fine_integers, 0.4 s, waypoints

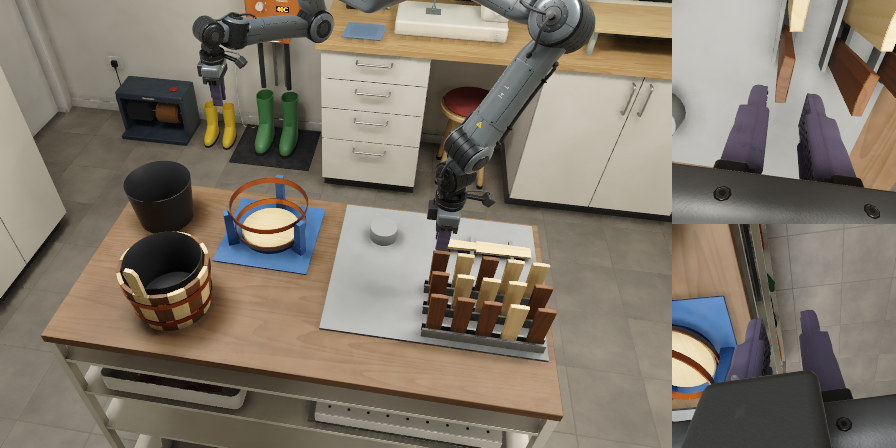R 320 -260 280, 0 0 -100, -72 -70 0, 25. L 188 519 199, 0 -1 -100, 75 66 0, 25. Base. Camera 996 1061 1155, -47 -55 -69, -76 65 1
31997,-26004,27981,28924,-12232,-2,2545,18817,51946,19918,13000,28577,-78,2548,0,0,0

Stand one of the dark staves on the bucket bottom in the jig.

31998,-25998,27985,28921,-12229,2,2545,18333,52215,19891,13050,28551,-74,2548,16,-60,8
